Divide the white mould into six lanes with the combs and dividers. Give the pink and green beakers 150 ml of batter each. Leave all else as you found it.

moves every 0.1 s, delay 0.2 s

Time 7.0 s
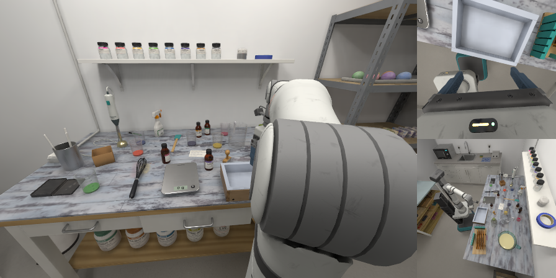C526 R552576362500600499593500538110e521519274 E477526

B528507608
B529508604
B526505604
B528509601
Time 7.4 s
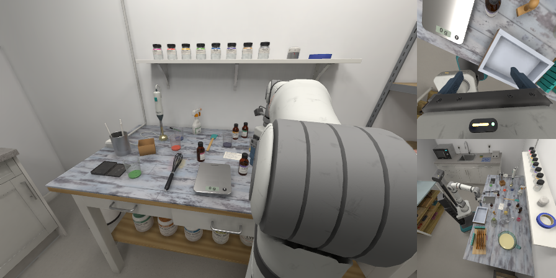C526 R553576362501600499593500538110e523519274 E477526

B529511598
B526507595
B529512588
B530511586
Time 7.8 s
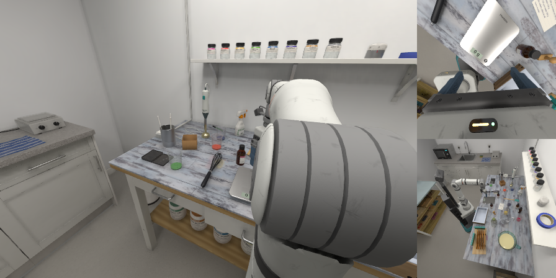C526 R552576362500600499593500538110e519519275 E477526

B528509586
B530513584
B527510584
B525510583
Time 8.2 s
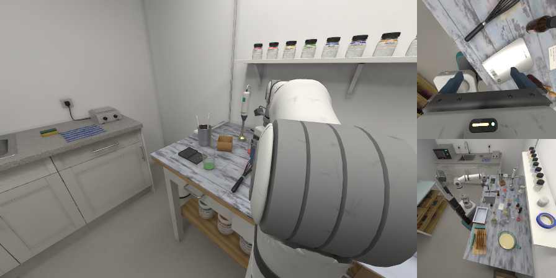C526 R553576362501600499593500538110e523519273 E477526

B527515574
B523511570
B522513568
B522516565
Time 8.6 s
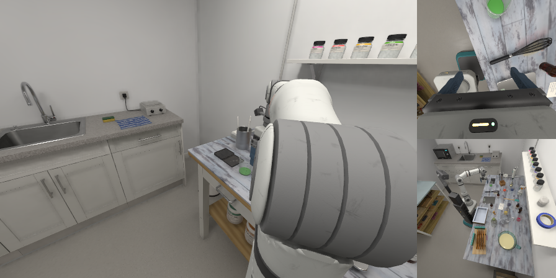C526 R552576362500600499593500538110e521519274 E477526

B518513564
B517516561
B515517556
B513516553
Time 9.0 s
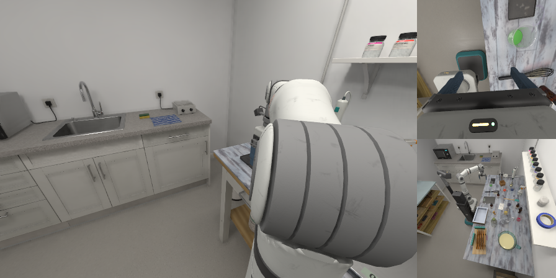C526 R552576362500600499593500538110e522519274 E477526

R503500499 B513518545
B512518538
B510518533
B509518527
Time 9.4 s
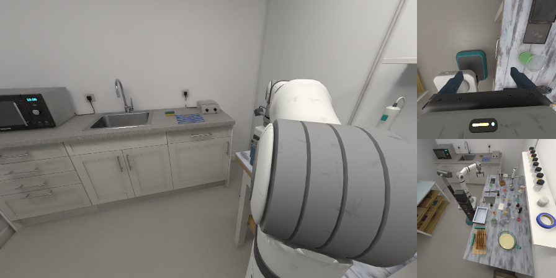C526 R553576362500600499593500538110e522519274 E477526

B508519523
R501500499 B506519520
B505519514
hold
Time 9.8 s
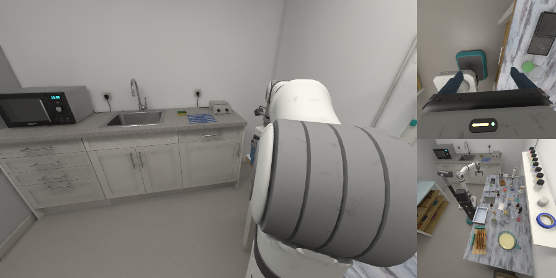C526 R553576362500600499593500538110e522519274 E477526

hold
B500500500
B499500500
B497500498
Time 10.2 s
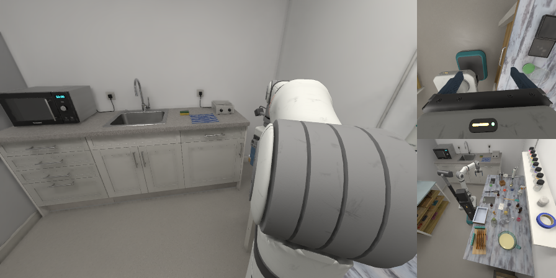C526 R553576362500600499593500538110e522519274 E477526

B492500496
B485500494
B479500492
B474500490
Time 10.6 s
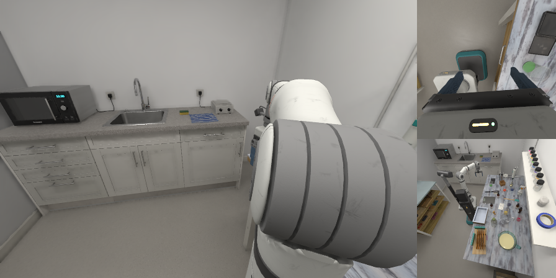C526 R553576362500600499593500538110e522519274 E477526

B468500490
B462500490
B457499488
B453499486
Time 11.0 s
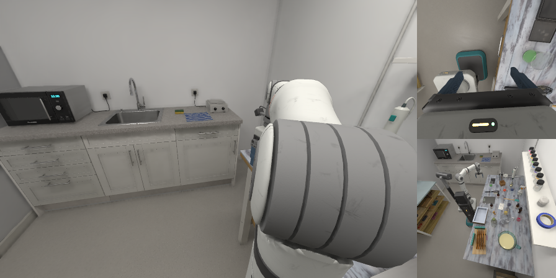C526 R553576362500600499593500538110e522519274 E477526

B450500484
B447500481
B444500480
B441500480
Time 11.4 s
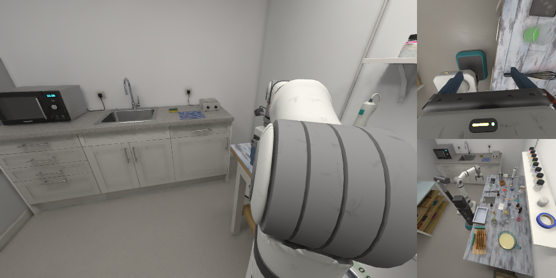C526 R553576362500600499593500538110e522519274 E477526

B439500478
B438500477
B438501476
B439501476
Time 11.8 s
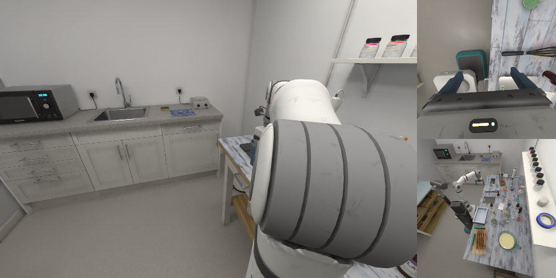C526 R553576362500600499593500538110e522519274 E477526

B439501476
B439501477
B441502477
B444502477
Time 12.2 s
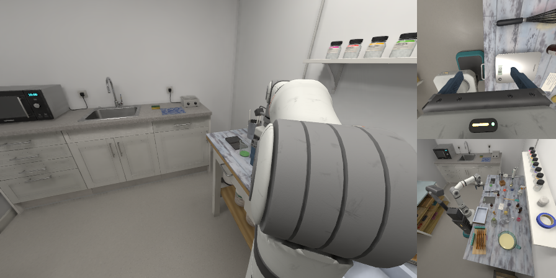C526 R553576362500600499593500538110e522519274 E477526

B447502479
R500500500 B449502482
B452502484
B457503486
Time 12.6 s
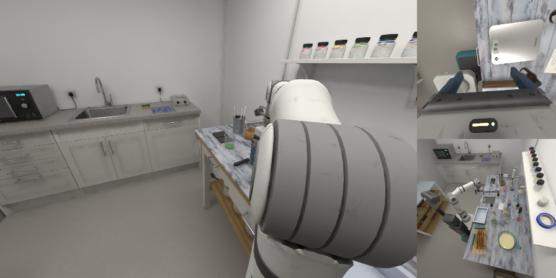C526 R553576362500600499593500538110e522519274 E477526

B462503488
B466503493
B471503497
B476503499
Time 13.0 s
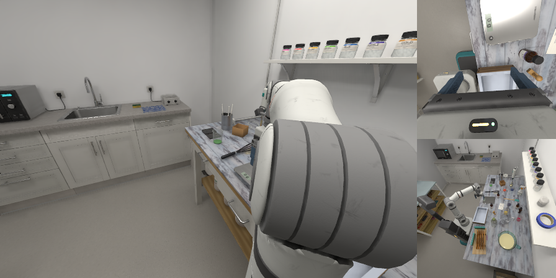C526 R553576362500600499593500538110e522519274 E477526

B482503501
B488503503
B494503503
hold
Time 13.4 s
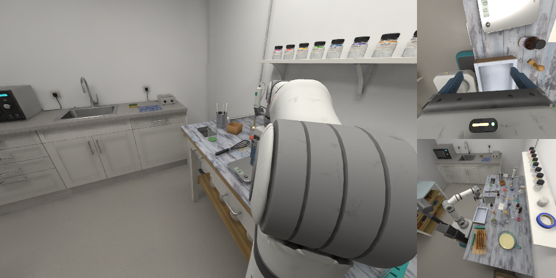C526 R553576362500600500593500538110e522519274 E477526

hold
B500500500
R500499500
R500496500e500496500
R500491500e500491500
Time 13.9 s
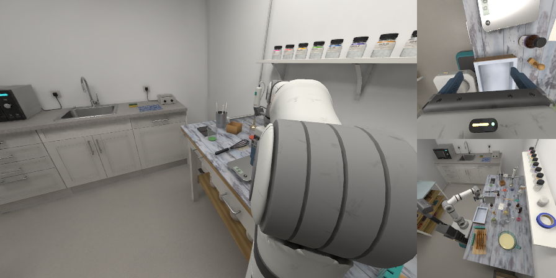C526 R553576362500600499593500538110e522519274 E477526

R500486500e500486500
R500483500e500482500
R500479500e500479500
R500476500e500478500
